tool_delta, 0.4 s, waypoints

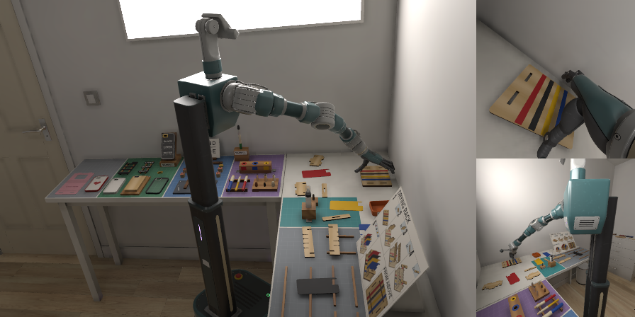R 551 1088 1803, 2 100 -1, 99 -3 -17, 96, tips 15 -36 106, 21 130 107, 4 130 108, -13 131 105, -31 125 83. Base. Camera 1115, -5 46 89, 99 11 0

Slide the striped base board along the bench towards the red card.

R501504514t500500500i500499501m500499501r500499501l500500501 B500500500
